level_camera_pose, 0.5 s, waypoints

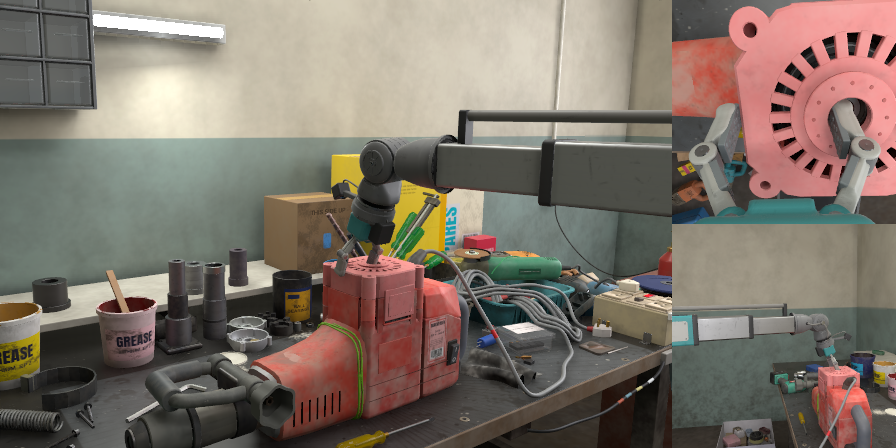R 36 241 987, -23 93 27, 78 1 62, 54. Camera 482, 0 17 99, 100 -1 0
R509560497477593527578501562054

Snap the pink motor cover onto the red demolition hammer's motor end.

R509561497477594527578501562044
